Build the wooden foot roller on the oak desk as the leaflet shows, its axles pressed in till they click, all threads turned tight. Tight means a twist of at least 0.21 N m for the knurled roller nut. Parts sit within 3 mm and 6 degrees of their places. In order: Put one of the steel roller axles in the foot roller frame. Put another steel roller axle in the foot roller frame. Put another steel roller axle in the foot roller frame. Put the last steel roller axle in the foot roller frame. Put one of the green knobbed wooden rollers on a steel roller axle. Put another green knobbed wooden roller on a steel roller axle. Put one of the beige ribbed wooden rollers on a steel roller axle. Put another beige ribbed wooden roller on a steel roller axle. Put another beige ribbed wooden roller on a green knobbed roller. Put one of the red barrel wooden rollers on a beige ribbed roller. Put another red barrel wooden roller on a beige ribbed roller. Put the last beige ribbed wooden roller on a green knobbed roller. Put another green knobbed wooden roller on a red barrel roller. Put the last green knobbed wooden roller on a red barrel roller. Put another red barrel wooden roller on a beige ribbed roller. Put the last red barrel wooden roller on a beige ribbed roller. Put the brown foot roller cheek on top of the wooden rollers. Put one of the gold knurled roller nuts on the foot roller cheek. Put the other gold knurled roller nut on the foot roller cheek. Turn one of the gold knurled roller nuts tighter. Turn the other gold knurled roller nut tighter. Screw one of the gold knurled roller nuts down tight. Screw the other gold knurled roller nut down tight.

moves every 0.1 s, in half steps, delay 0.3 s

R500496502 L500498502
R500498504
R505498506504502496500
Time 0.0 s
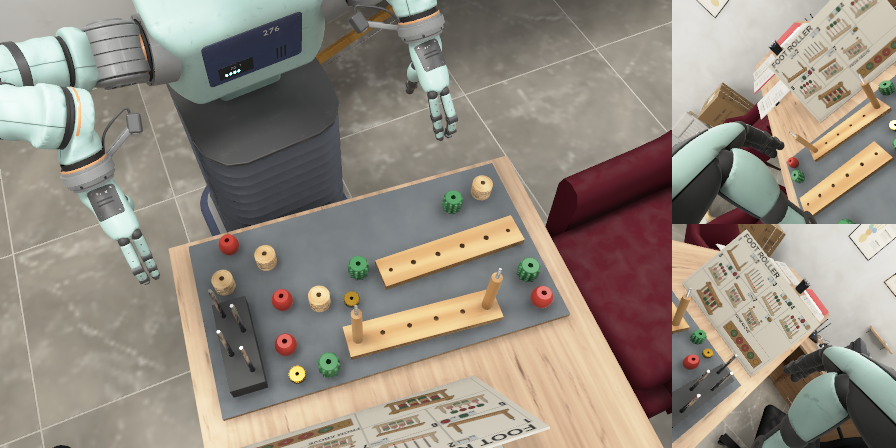C560 R423693358500600500543500410081t513490603i518589604m503590605e343663405 L524692413500600500456500590081t513510603i518411604m503410605e570667480

R513500509507502489500
R522502514512504483500
R530502519520506476500
R538500522525508467500
R545498527530512463500e503514488
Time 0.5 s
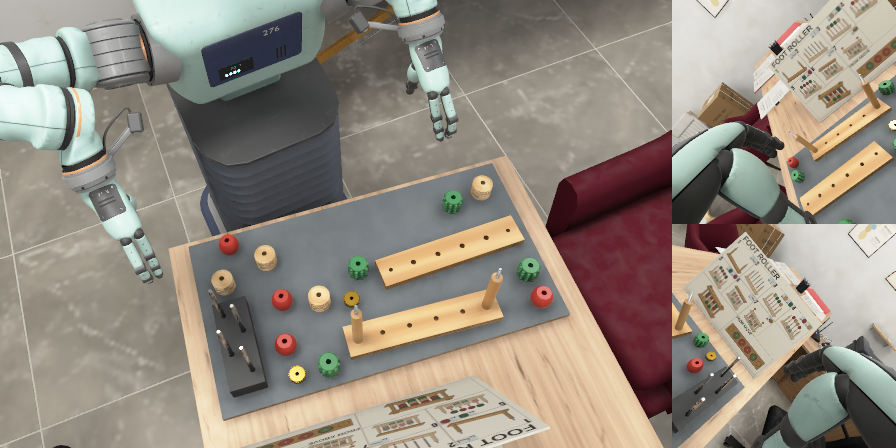C560 R424693359504600503543501410081t513490603i518589604m503590605e343663405 L524692413500600500456500590081t513510603i518411604m503410605e570667480

R549492531538516456500e503516488
R554484533547520451500e501514490
R558474534557524446500e501516488
R558464536570530440500e499518490
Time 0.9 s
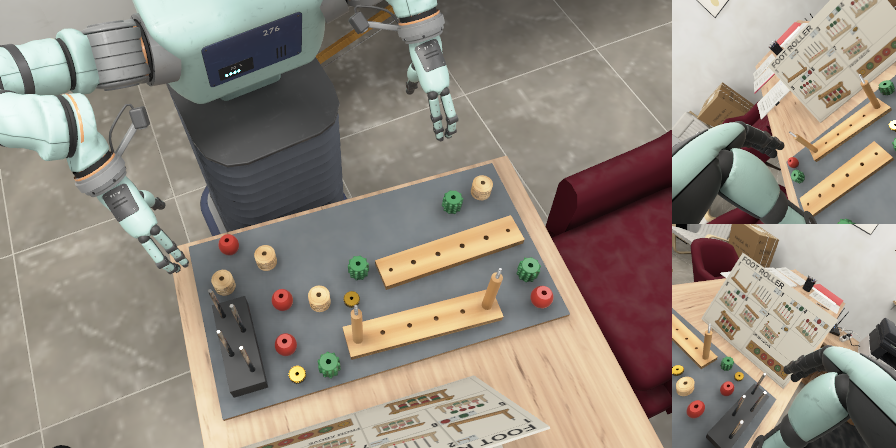C560 R433694364527594520538509408081t513490603i518589604m503590605e344664404 L524692413500600500456500590081t513510603i518411604m503410605e570667480

R552454535584534439500e497520492
R544448532596534442500e497522492
R535446529607534449500
R527446523618532456500
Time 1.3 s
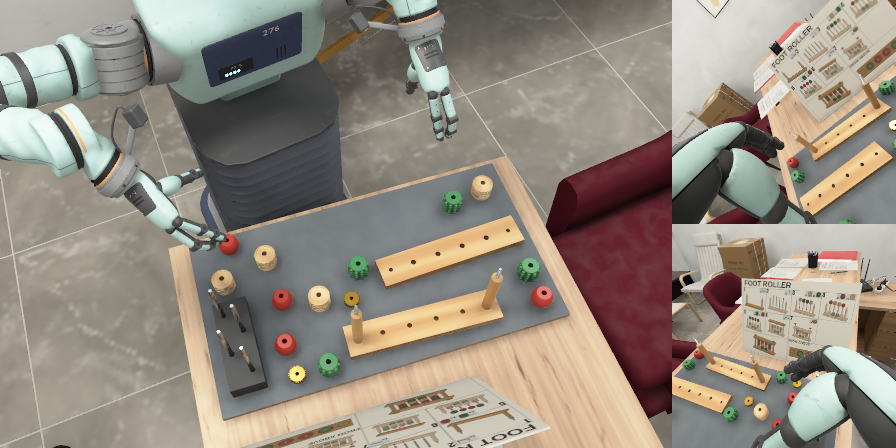C560 R447688372565560546529537412081t513490603i518589604m503590605e344668402 L524692413500600500456500590081t513510603i518411604m503410605e570667480

R518450518627530463500
R513458511634526470500
R510464495638524474500
R509470475642526475500e501516490
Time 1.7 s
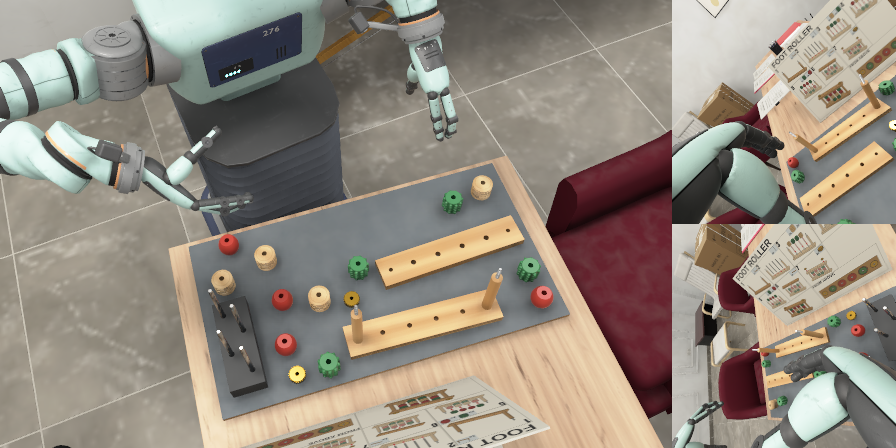C560 R456674378589488544533583455081t513490603i518589604m503590605e342671401 L524692412500600500456500590081t513510603i518411604m503410605e570667480

R509480449646532475500e506520483
R507494417652542472500e514520476
R503510389648552473500e519526468
R496528382634558474500e524528463
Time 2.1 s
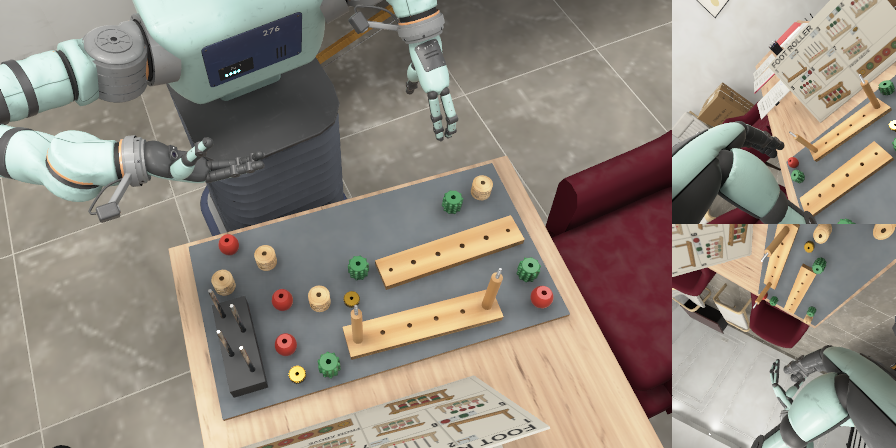C560 R459665374586451487550577540081t513490603i518589604m503590605e342673401 L524692413500600500456500590081t513510603i518411604m503410605e570667480

R485540391620562473500e528530463
R476556408610560476500e529530465
R470564425602560477500e527534465
R466568443594560478500e527536469 L498496504
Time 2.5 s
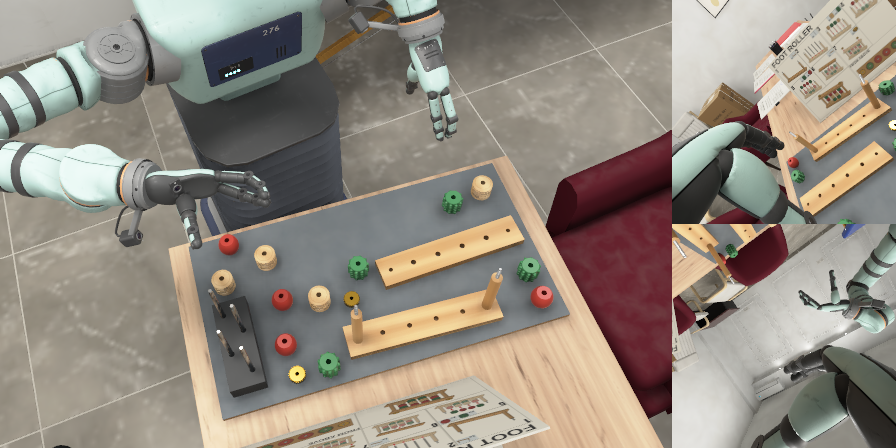C560 R459669349560492420580498560081t513490603i518589604m503590605e345678395 L524692413500600500456500590081t513510603i518411604m503410605e570667480

R466574461586558479500e529536471
R465572477581554482500e528532475
R467568491573552486500e526534477
R468562501565548489500e526534479
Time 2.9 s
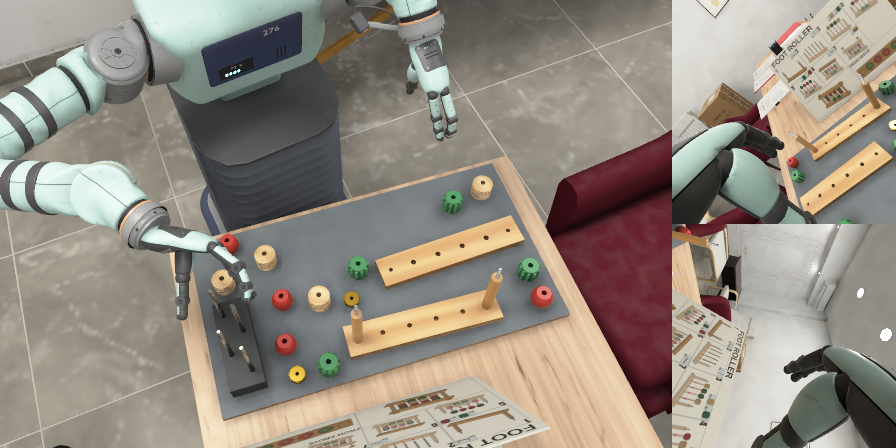C560 R451686331525554420590457499081t513490603i518589604m503590605e351685389 L524692413500600500456500590081t513510603i518411604m503410605e570667480

R471556509557544492500e520532484
R473548513548540497500e519528486
R475540515540534500500e523528486
R479532514534530500500e519526488
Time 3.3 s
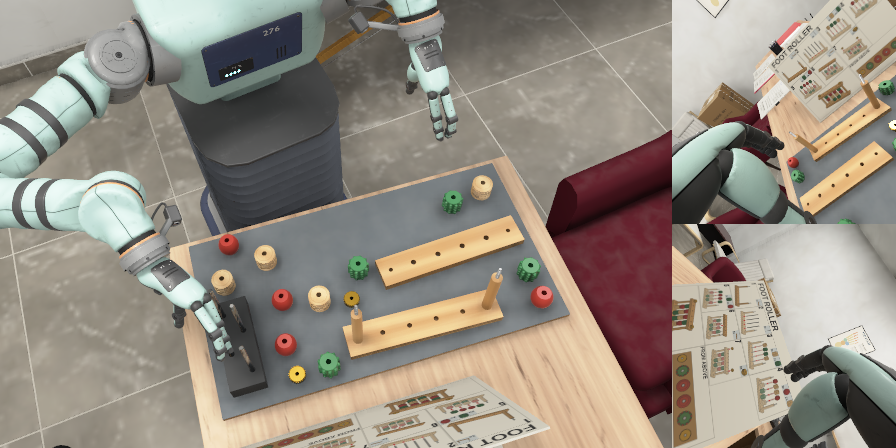C560 R444704329508590457573466441081t513490603i518589604m503590605e355692384 L524692413500600500456500590081t513510603i518411604m503410605e570667480

R483526514528524501500e515520490
R485518512520518502500e513516493
R489510509514514501500e510512495
R493506507508508501500e506508497
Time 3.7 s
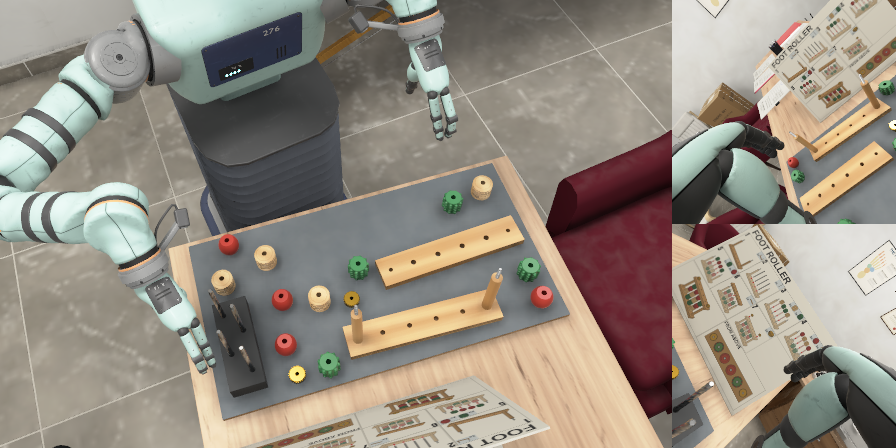C560 R438714333502599487553489416081t513490603i518589604m503590605e358697382 L524692413500600500456500590081t513510603i518411604m503410605e570667480

R496502504504504502500e506506497
hold
R500496502
hold
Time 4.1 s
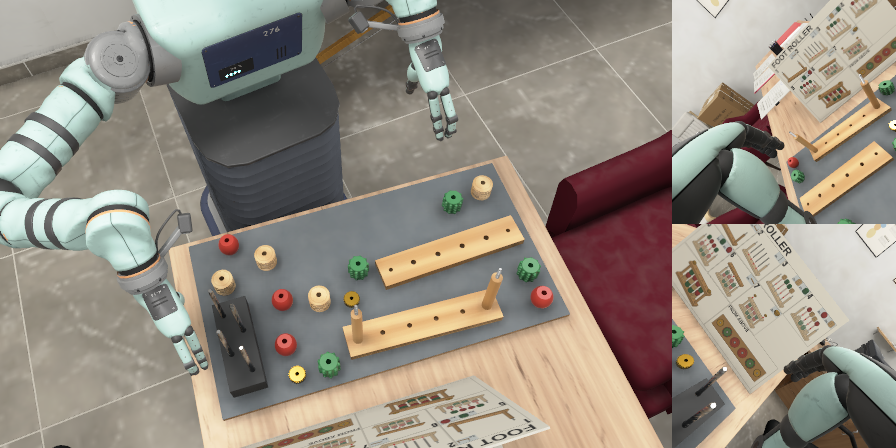C560 R435718335500600500544500410081t513490603i518589604m503590605e360700382 L524692413500600500456500590081t513510603i518411604m503410605e570667480

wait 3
R500494504
hold
R498494504
hold
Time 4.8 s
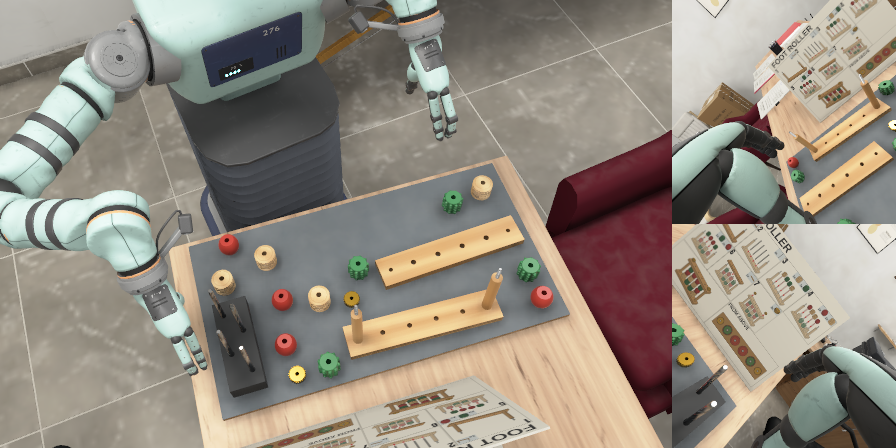C560 R435718335500600500543500410081t513490603i518589604m503590605e360700382 L524692413500600500456500590081t513510603i518411604m503410605e570667480

hold
R509504509500506500500t500502501i500498501m500498500
R518512518500512498500t500507501i500493501m500492500
R527518527498518498500t500511501i500489501m500488500
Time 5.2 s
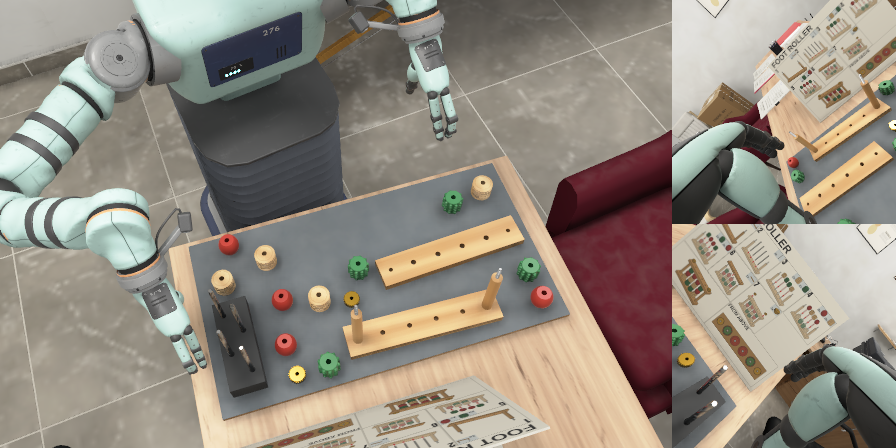C560 R435718335500600500543500410081t513490603i518589604m503590605e360699382 L524692413500600500456500590081t513510603i518411604m503410605e570667480

R531522531498522500500t500513500i500488500m500488500
R527518527500520500500t500512500i500489500m500488500
R520512520500514500500t500512500i500489500m500488500
R509506511500506500500t500513500i500488500m500488500
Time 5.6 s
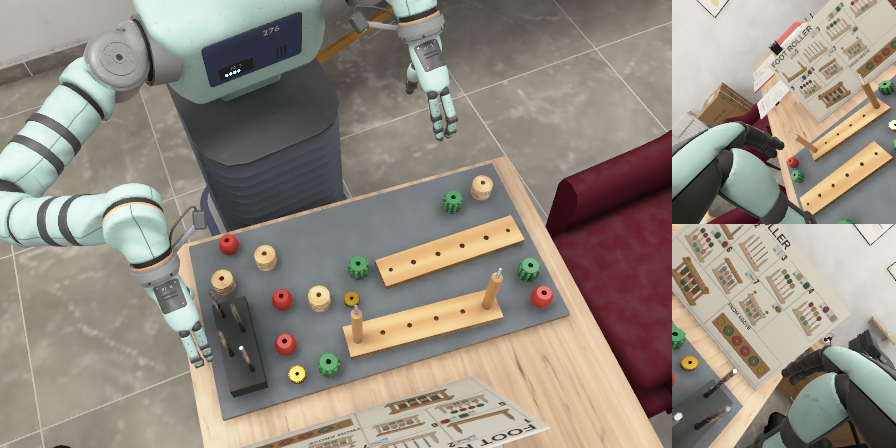C560 R439721338501600500535500406073t513496605i518581606m503582605e362700381 L524692413500600500456500590081t513510603i518411604m503410605e570667480

Rt500513500i500489500m500488500
Rt500507500i500492500m500492500
Rt500509498i500493499m500497499
Rt500499500i500497500m500498500
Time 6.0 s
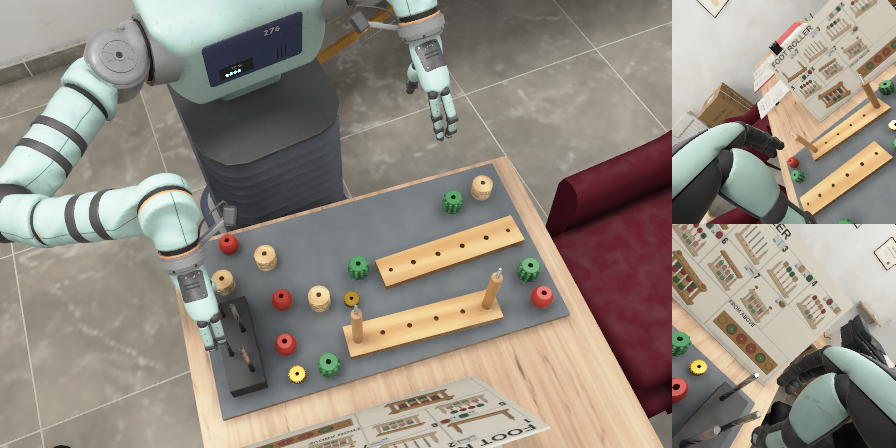C560 R443724342500600499525499403043t513512605i518567606m503567605e366700379 L524692413500600500456500590081t513510603i518411604m503410605e570667480

Rt500501500i500498500m500499500
Rt501515496i500489497m500494498
Rt500501500i500499500m500498500
Rt500505499i500496499m500498500
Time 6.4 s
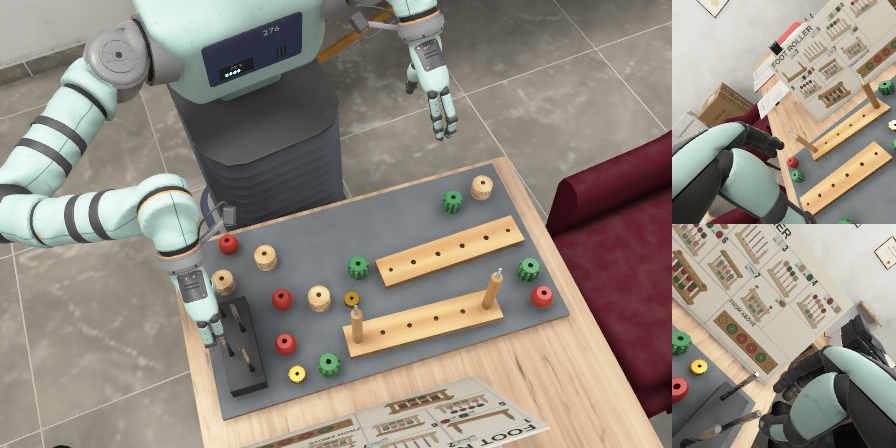C560 R443724342500600500525500403025t513521604i518557605m504560605e366700379 L524692413500600500456500590081t513510603i518411604m503410605e570667480

Rt499494502i500505501m500501501
hold
hold
hold
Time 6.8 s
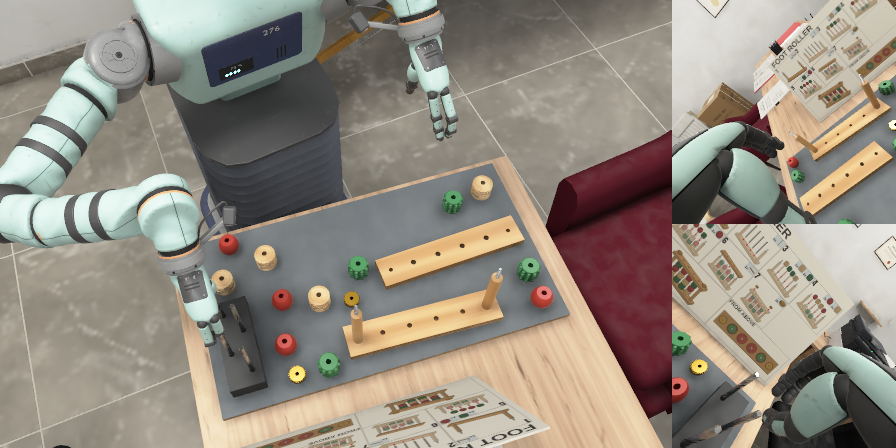C560 R443724342500600500525500403016t513526603i518553604m504556605e366700379 L524692413500600500456500590081t513510603i518411604m503410605e570667480

hold
hold
R500520504500502500500
R498546504t500504500i500499500m500498500
R498566502t500506500i500496500m500496500
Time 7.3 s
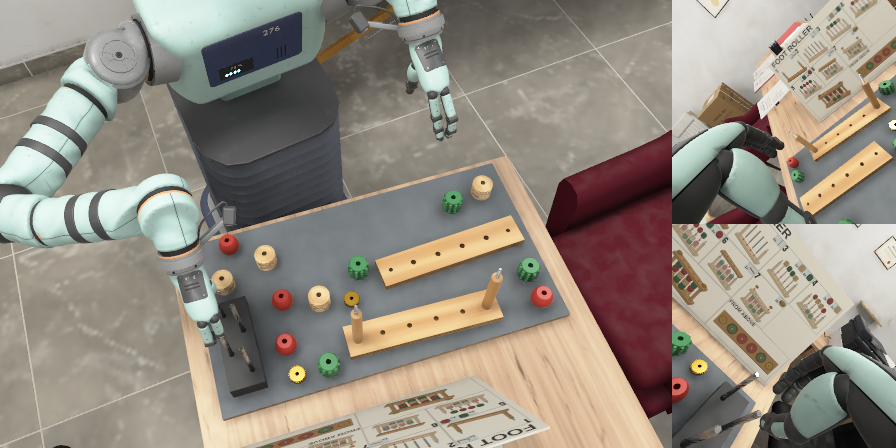C560 R443724342500600500525500403022t512522605i518556605m504557605e366700379 L524692413500600500456500590081t513510603i518411604m503410605e570667480

R500578502m500495500
R500576502500500500500t500505500i500496500m500495500
R498564502t500505500i500496500m500495500
R498540502t500505500i500496500m500495500
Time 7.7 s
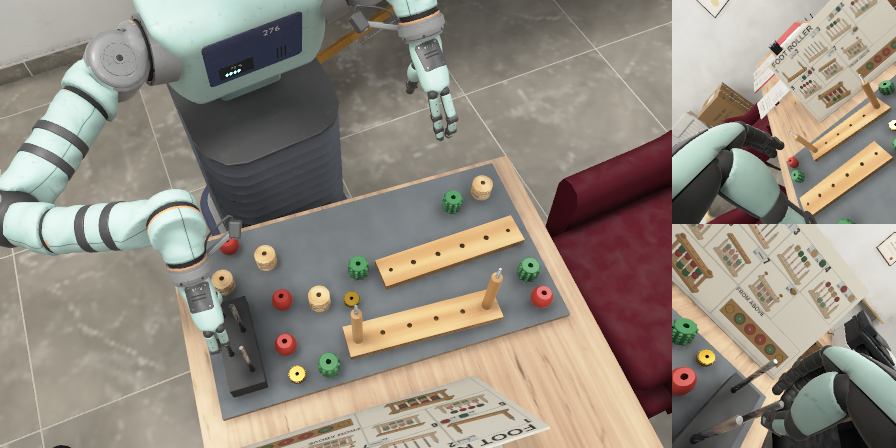C560 R443736343500600500524500403015t512526605i518554605m504554605e365705379 L524692413500600500456500590081t513510603i518411604m503410605e570667480

R500520502500500500500t500505500i500496500m500495500
Rt500505500i500496500m500495500
Rt500502500i500496500m500495500
Rt500502499i500499500m500499500
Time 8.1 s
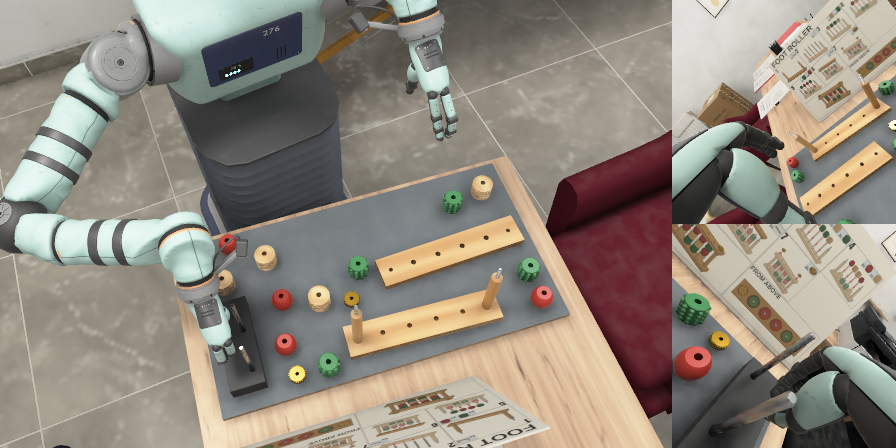C560 R443749343500600500524500403005t512532605i518549605m504548605e364713381 L524692413500600500456500590081t513510603i518411604m503410605e570667480

Rt501506498i500499499m500499499
R498494502m500500499
R500474504t500506498i500497499m500498499
R502448502
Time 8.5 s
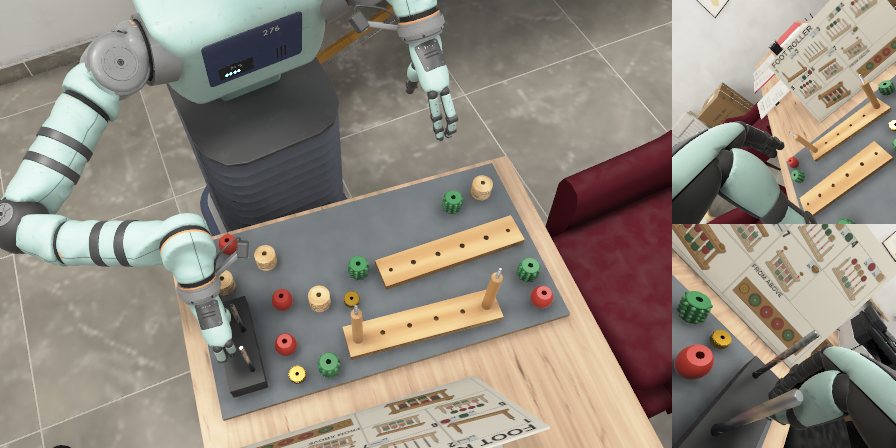C560 R443750343500600500524500403001t513533605i518547605m503545606e364713381 L524692413500600500456500590081t513510603i518411604m503410605e570667480

R502422502
R506406503
R527416507500504500500
R549436509500508500500
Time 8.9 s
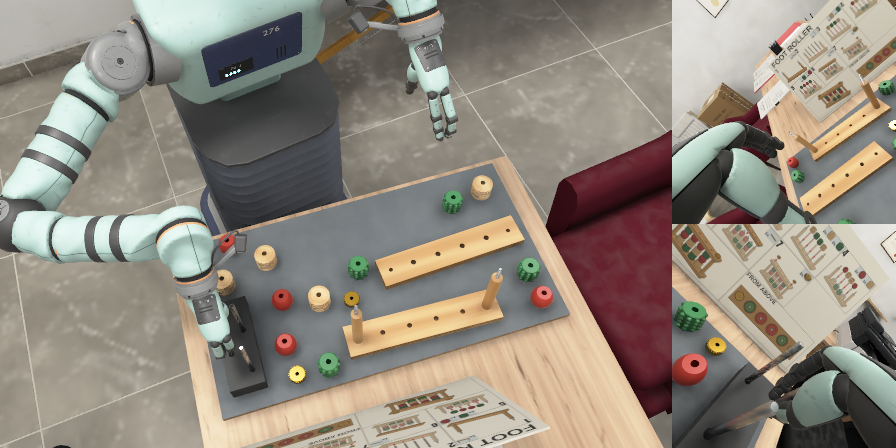C560 R443742343500600500524500403000t513534605i518547605m503546606e364710380 L524692413500600500456500590081t513510603i518411604m503410605e570667480

R571448511500512500500
R588454515500514500500
R594456516500514500500e610472478
R594456516498514500500
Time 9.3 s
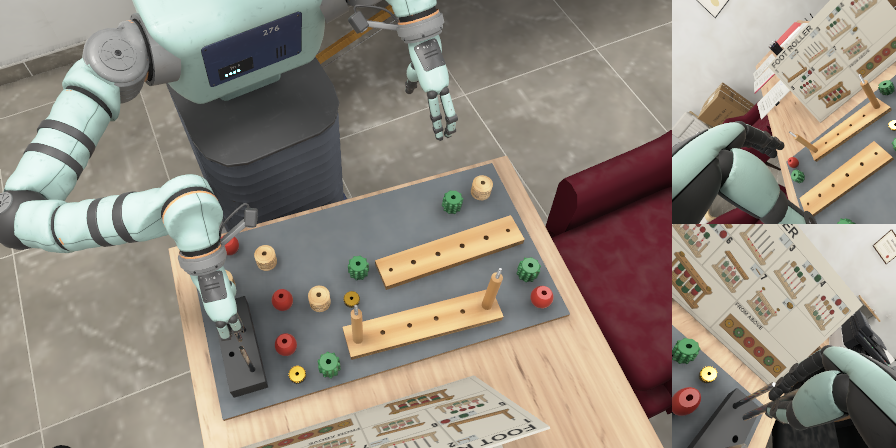C560 R451726344500600500520500402000t513534604i518547605m503545606e372701376 L524692413500600500456500590081t513510603i518411604m503410605e570667480

R594454516498514500500
R594454518500516498500
R592456519500516498500
R590458515498514498500
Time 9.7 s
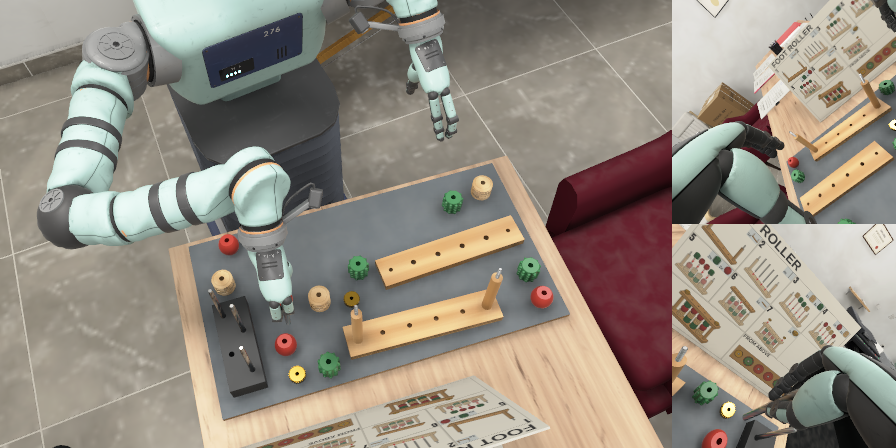C560 R473717347499600500509500400000t513534604i518547605m503545606e395693372 L524692413500600500456500590081t513510603i518411604m503410605e570667480

R580468514498512498500e596484530
R566486513500510498500
R543522508500506498500
R524558503498504498500
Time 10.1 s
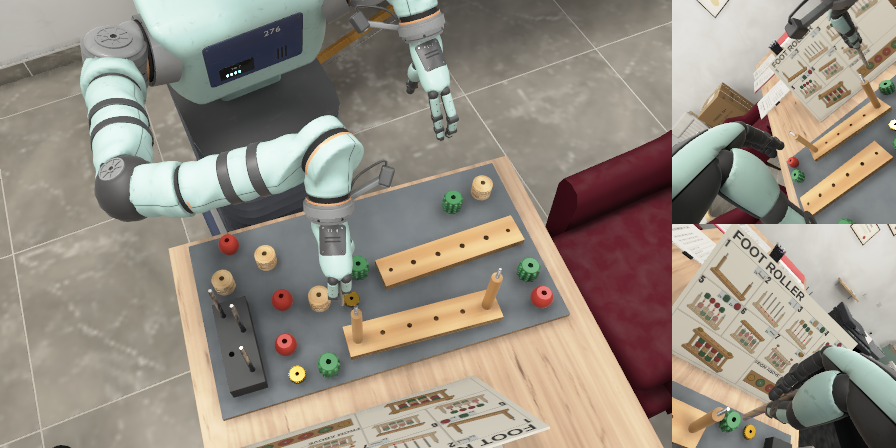C560 R493708350500600500497500400000t513534604i518547605m503545606e418683376 L524692413500600500456500590081t513510603i518411604m503410605e570667480

R514584503
R512596503500502500500
R513600505500502500500
R511594505500502498500
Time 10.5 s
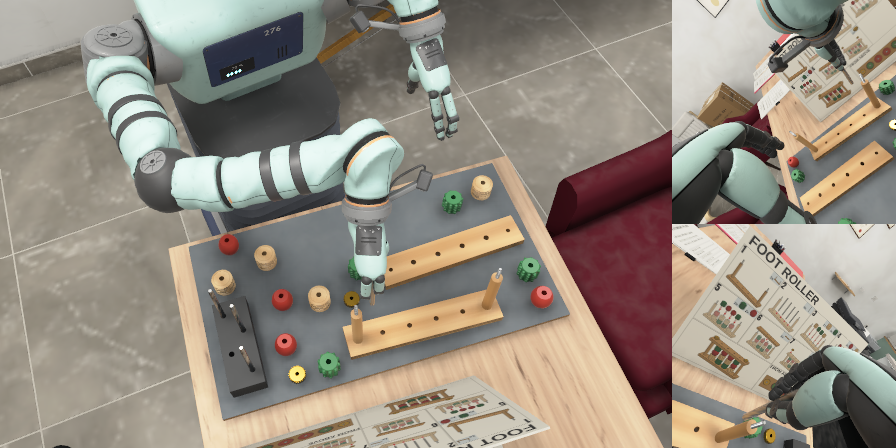C560 R503716352500600500492500400000t513534604i518547605m503545606e431685381 L524692413500600500456500590081t513510603i518411604m503410605e570667480

R506574503
R504552504
R500526502
hold
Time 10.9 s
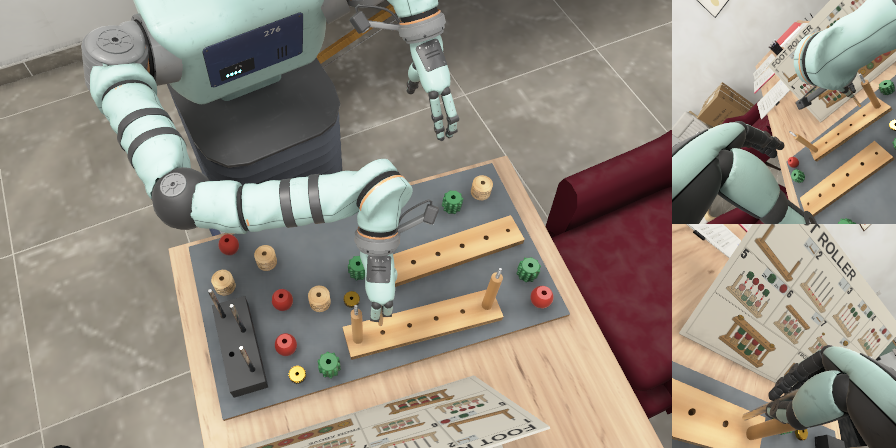C560 R506738353500600500491500400000t513534604i518547605m503545606e433698381 L525692413500600500456500590081t513510603i518411604m503410605e570667480

hold
hold
hold
hold
R494496501500502500500
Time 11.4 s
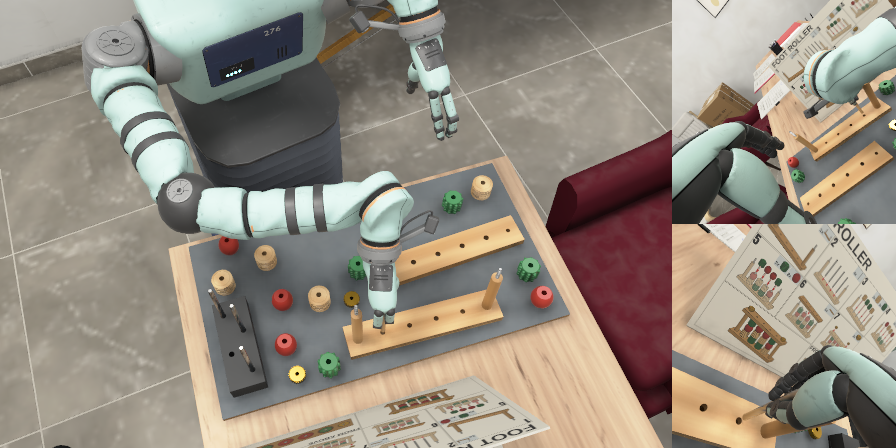C560 R507743353500600500491500400000t513534604i518547605m503545606e434702382 L524692413500600500456500590081t513510603i518411604m503410605e570667480

hold
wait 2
R503502508
R507506513
R503506510
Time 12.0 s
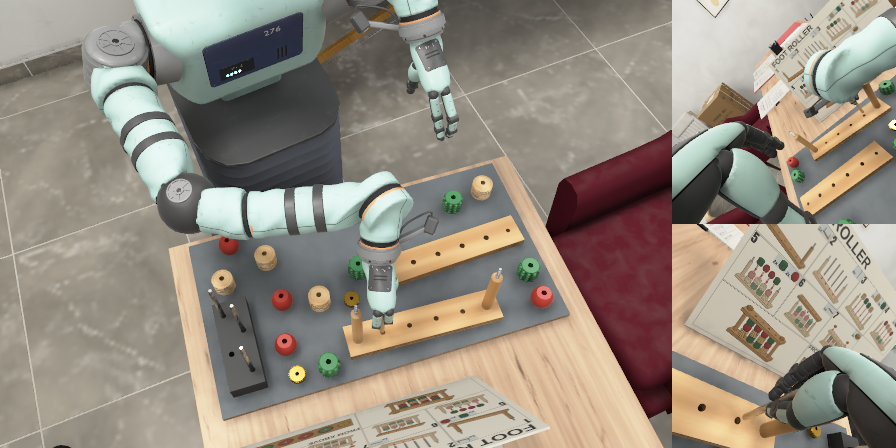C560 R507743352500600500490500401000t513534604i518547605m503545606e433702382 L524692413500600500456500590081t513510603i518411604m503410605e570667480

R498504502
R494506497
R491510495
R492512499
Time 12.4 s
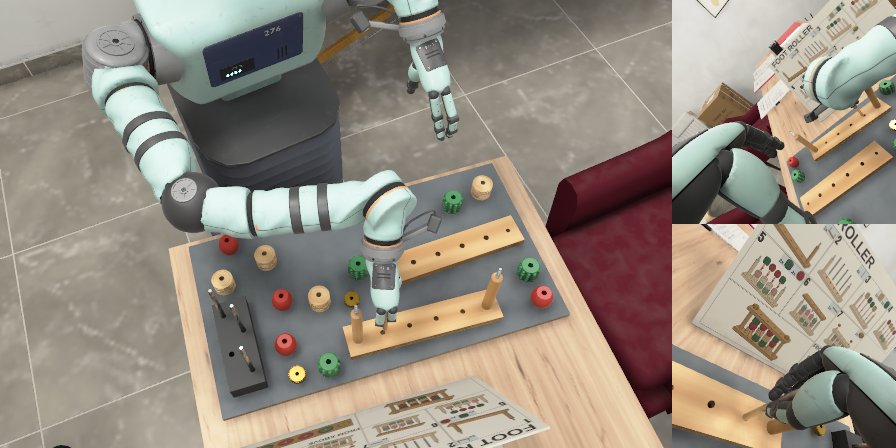C560 R508745354500600500490500401000t513534604i518547605m503545606e435703383 L525692413500600500456500590081t513510603i518411604m503410605e570667480

R496510502
hold
hold
hold
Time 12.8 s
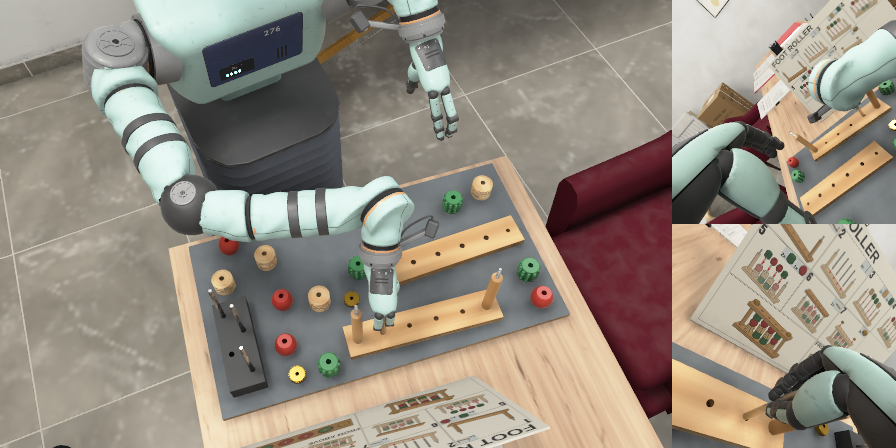C560 R507748353500600500490500401000t513534604i518547605m503545605e434704382 L524692413500600500456500590081t513510603i518411604m503410605e570667480

R496488500
R496476500
R496476500
R492486501
hold
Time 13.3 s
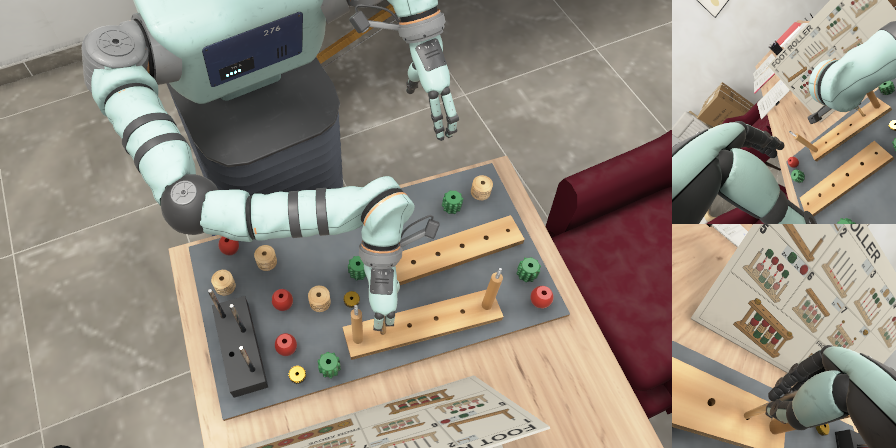C560 R507747353500600500490500401000t513535604i518547605m503545605e434704382 L524692413500600500456500590081t513510603i518411604m503410605e570667480

hold
hold
hold
hold
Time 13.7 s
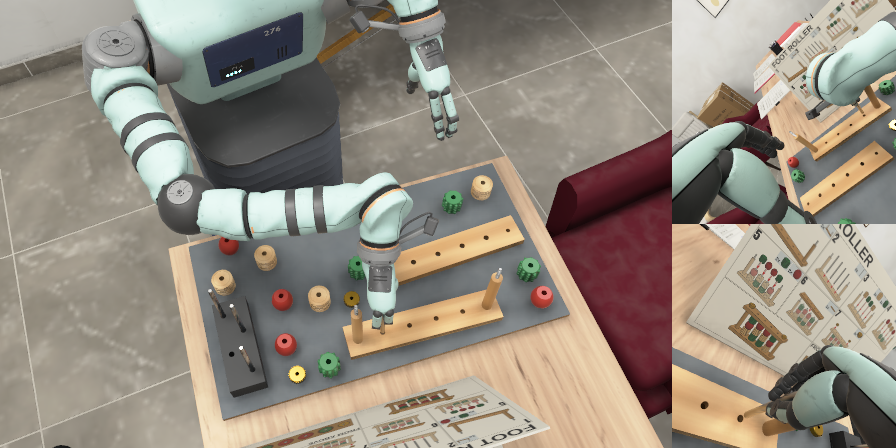C560 R506745353500600500490500401000t513535604i518547605m503545605e433703382 L524692413500600500456500590081t513510603i518411604m503410605e570667480

R501504506
R501514508
R496516502
R494512499
R496508498
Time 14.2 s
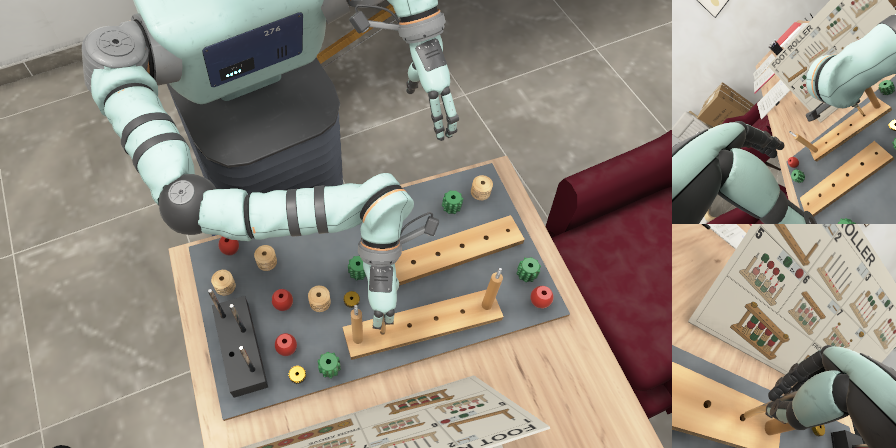C560 R507746353500600500490500401000t513535604i518547605m503545605e434703382 L524692413500600500456500590081t513510603i518411604m503410605e570667480

R498506502
hold
hold
hold
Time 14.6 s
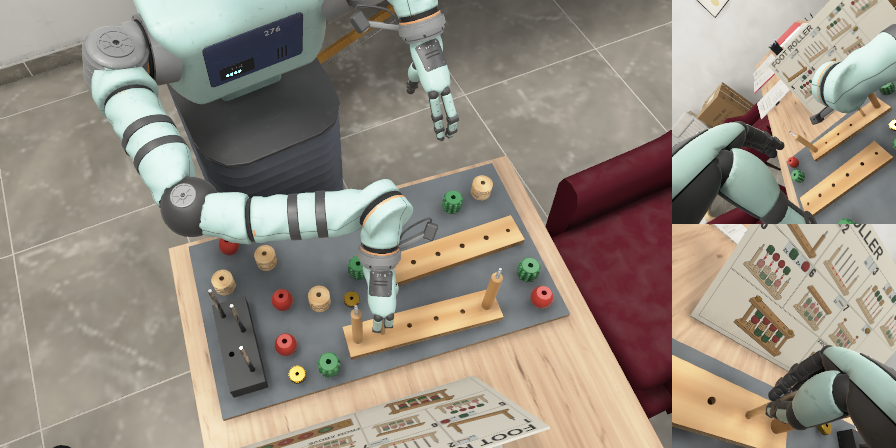C560 R507749353500600500490500401000t513535604i518547605m503545605e434705382 L524692413500600500456500590081t513510603i518411604m503410605e570667480

R498500500
R498504500
R496508500
R496512500
R498514500
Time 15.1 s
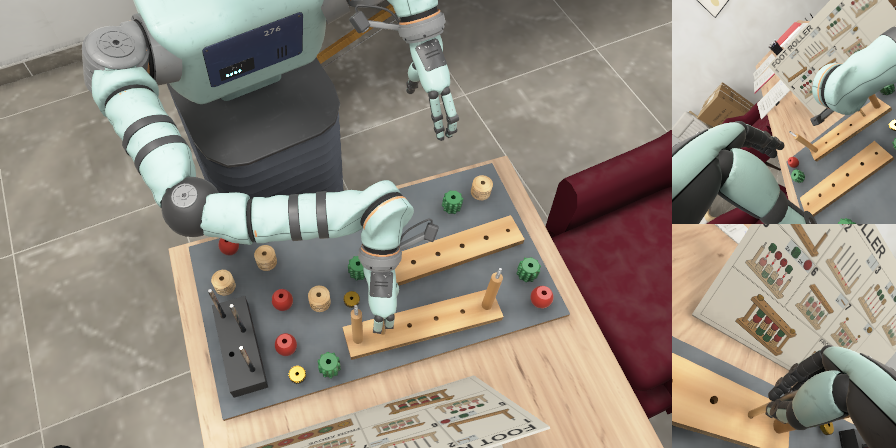C560 R507750353500600500490500401000t513535604i518547605m503545605e434706383 L524692413500600500456500590081t513510603i518411604m503410605e570667480

R498512500
hold
hold
R498498500
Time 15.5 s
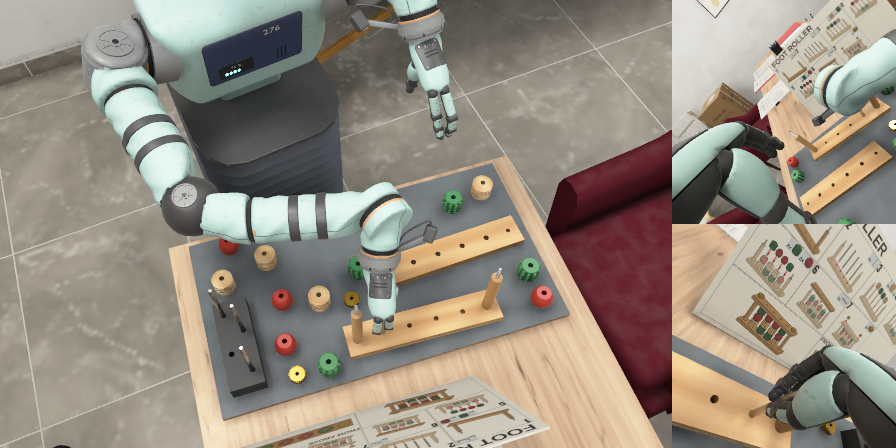C560 R507751353500600500490500401000t513534604i518546605m503545605e434707383 L524692413500600500456500590081t513510603i518411604m503410605e570667480

hold
hold
hold
R498496502
hold
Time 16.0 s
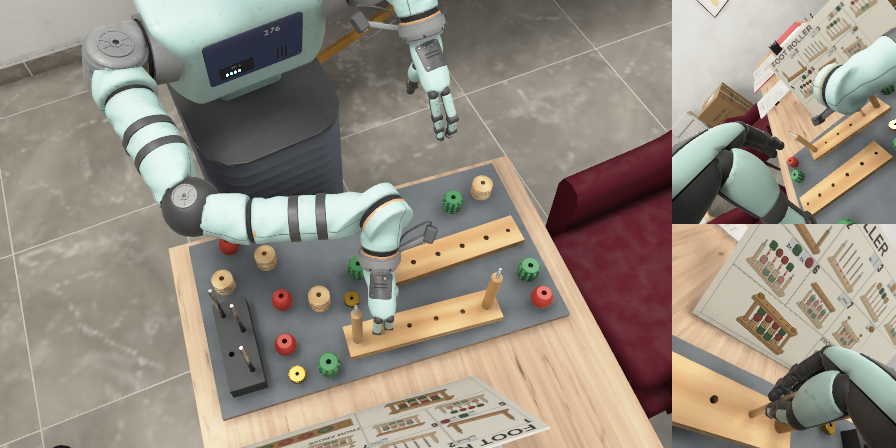C560 R507751353500600501490501401000t513534604i518546605m503544605e434707383 L524692413500600500456500590081t513510603i518411604m503410605e570667480

hold
hold
hold
hold
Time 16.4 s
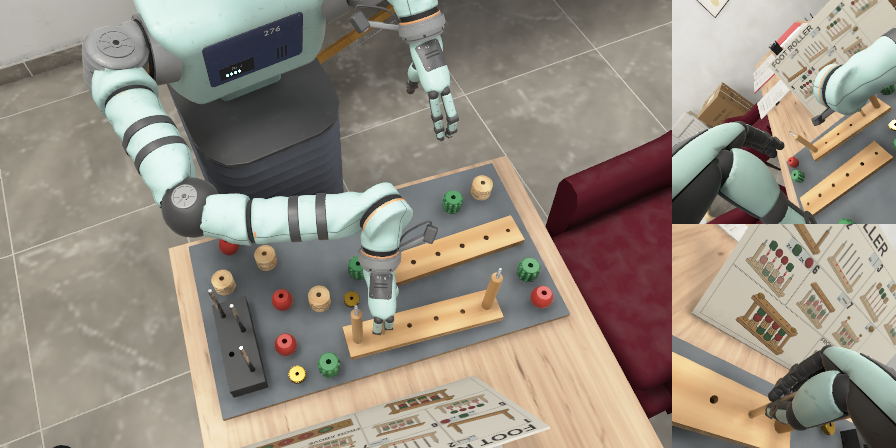C560 R507751353500600501490501401000t513534604i518546605m503545605e434706383 L524692413500600500456500590081t513510603i518411604m503410605e570667480

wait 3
Ri499499500
Rt500499500i499503500m500504500
Rt500492500i500508500m500509500
Rt500489500i500509500m500511500
Rt500490500i500507500m500509500
hold
Rm500502500
hold
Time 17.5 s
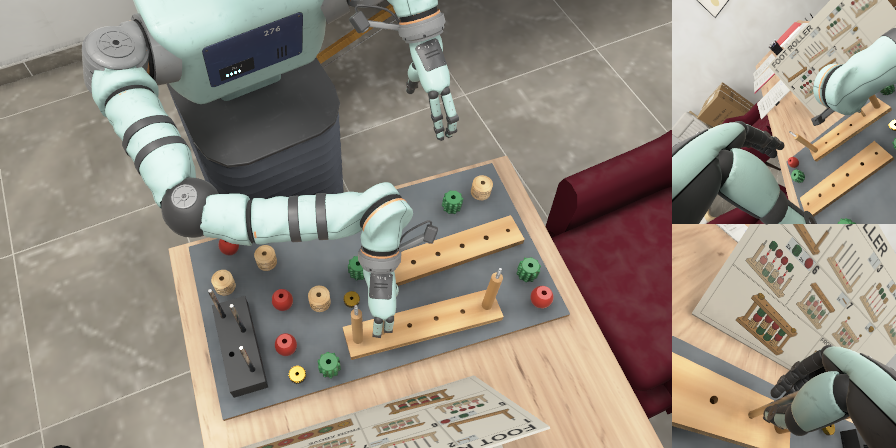C560 R507751353500600500490500401012t513528605i518553605m503552605e434706383 L524692413500600500456500590081t513510603i518411604m503410605e570667480

hold
hold
R496476502
R498450502
R498424502
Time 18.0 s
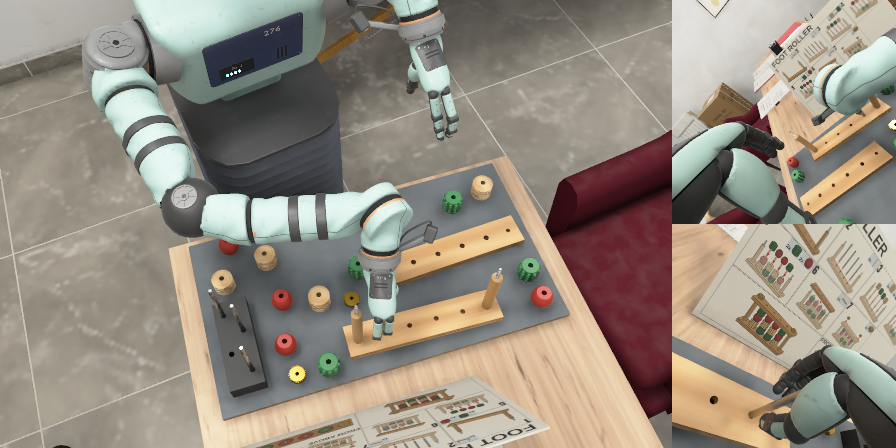C560 R507751353500600500490500401022t513522605i518556605m503557605e434706383 L524692413500600500456500590081t513510603i518411604m503410605e570667480

R496404502
R494400503
R490406501
R475432495
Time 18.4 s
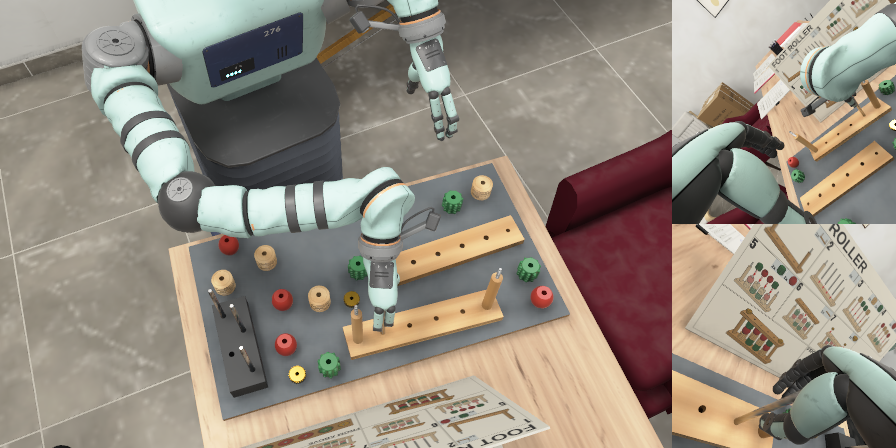C560 R507739353500600500490500401022t513522605i518556605m503557605e434701382 L524692413500600500456500590081t513510603i518411604m503410605e570667480

R457462488500504500500
R429486479500508500500
R407500474500508500500
R398506470500508502500
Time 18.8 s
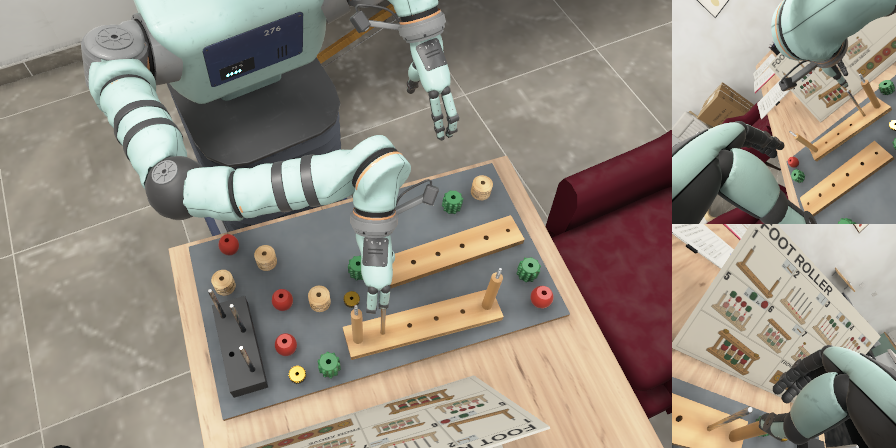C560 R504722352500600500489500401022t513522605i518556605m503557605e433691381 L525692413500600500456500590081t513510603i518411604m503410605e570667480

R398506470500508502500
R399506472500510500500
R399506472502510500500
R401504472502510502500e419514496
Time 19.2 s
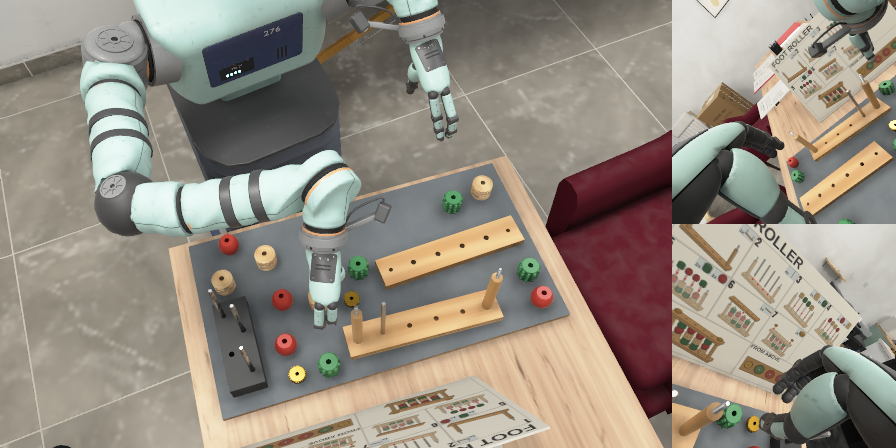C560 R484722345500600500483500401022t513522605i518556605m503557605e416690375 L524692413500600500456500590081t513510603i518411604m503410605e570667480

R405504474500508502500
R423504478500506502500
R446502485500506502500
R473500495
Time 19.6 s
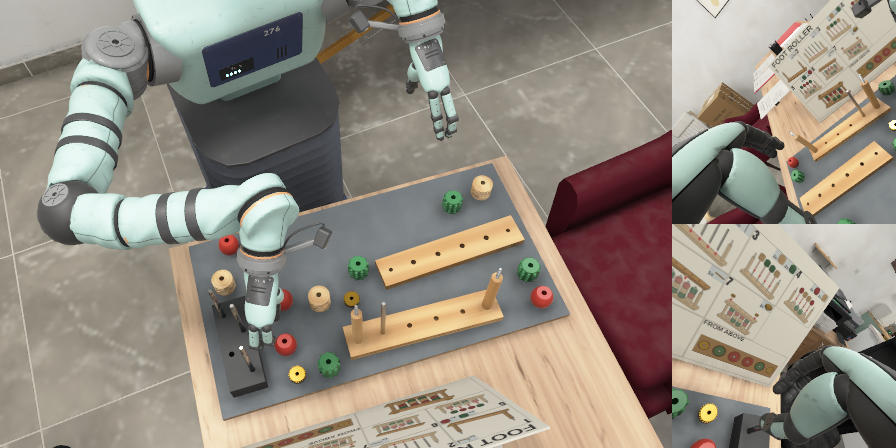C560 R462724339500600500476500403022t513522605i518556605m503557605e396691372 L524692413500600500456500590081t513510603i518411604m503410605e570667480

hold
R500496502
hold
hold
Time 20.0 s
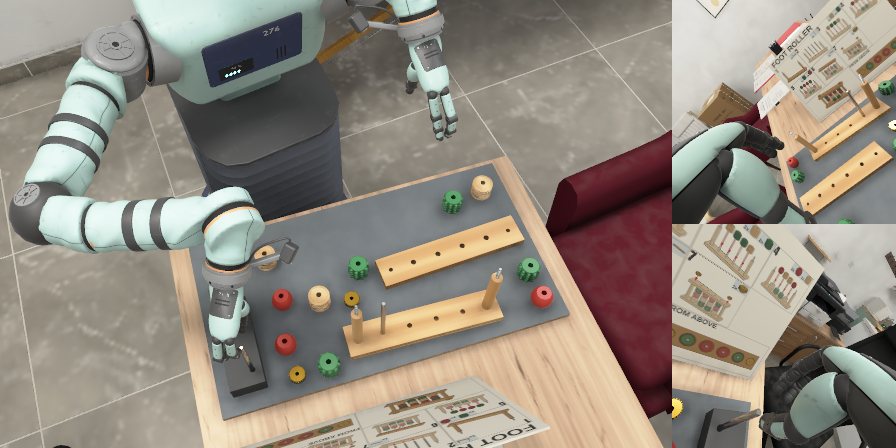C560 R452725336500600500473500404022t513522605i518556605m503557605e386692373 L524692413500600500456500590081t513510603i518411604m503410605e570667480

hold
R500498502
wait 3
R500520504500500498500
R500546504500502498500t500504500i500498500m500497500
R498566502t500506500i500496500m500495500
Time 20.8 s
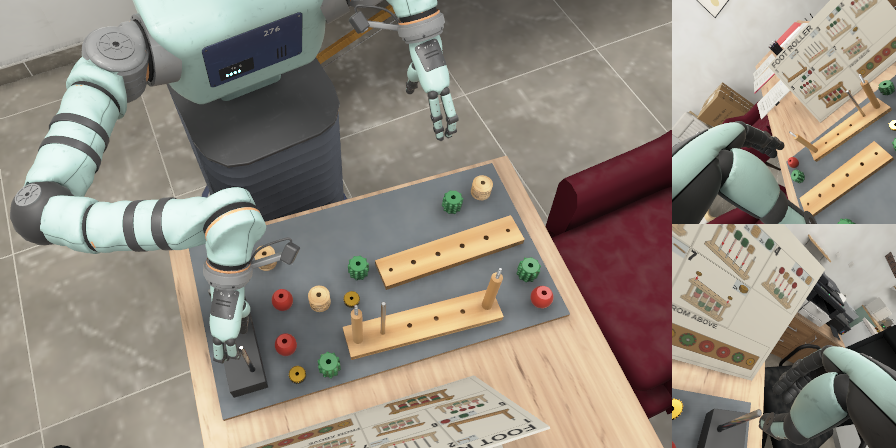C560 R453725335499600500473500404022t513522605i518556605m503557605e386692373 L524692413500600500456500590081t513510603i518411604m503410605e570667480

R498578502
R500574502t500505500i500496500m500495500
R498562502t500505500i500496500m500495500
R498540502t500505500i500496500m500495500
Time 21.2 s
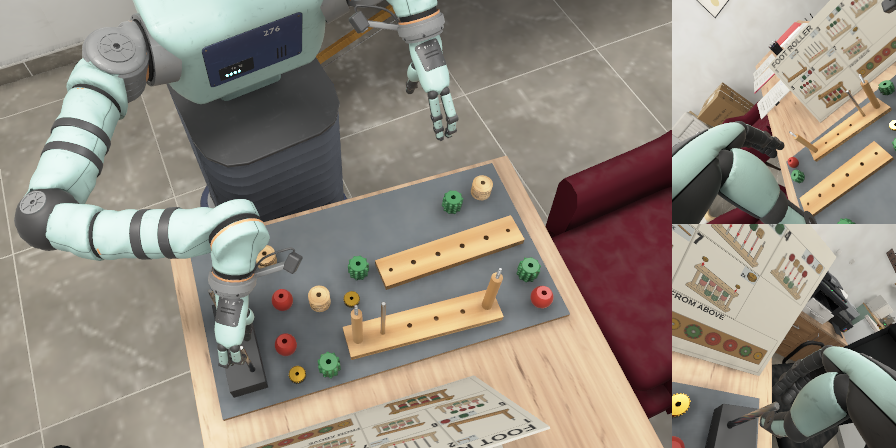C560 R453734336500600500473500404017t513525605i518555605m503555605e385697373 L524692413500600500456500590081t513510603i518411604m503410605e570667480

R498520502t500505500i500496500m500495500
Rt500505500i500496500m500495500
Rt500505500i500495500m500495500
Rt500501499i500497500m500499499
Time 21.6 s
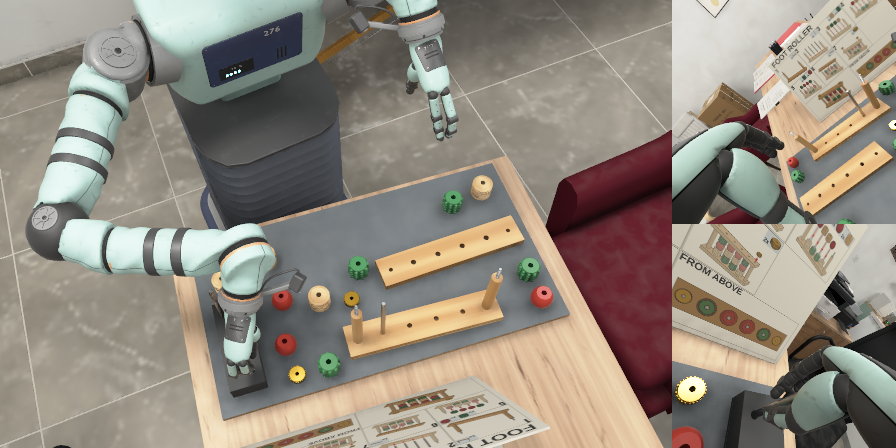C560 R453749336500600500473500404006t513531605i518550605m503549605e385705373 L524692413500600500456500590081t513510603i518411604m503410605e570667480

R500498502t500505498i500498499m501499499
R500494502t500506498
R500476502t500507498i500497499m500497499
R500454502m500497499
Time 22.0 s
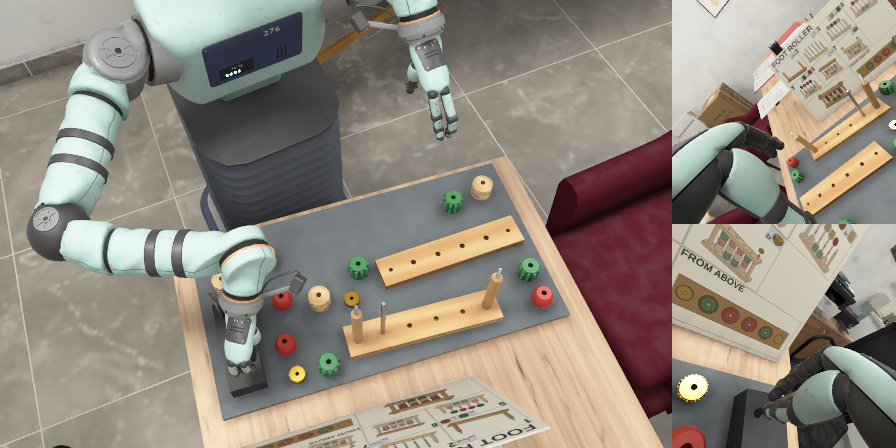C560 R453750336500600500473500404000t513533605i518547606m503545606e385706373 L524692413500600500456500590081t513510603i518411604m503410605e570667480

R502432500
R508424497e514470497
R525444489500498500500
R546470479500496500500
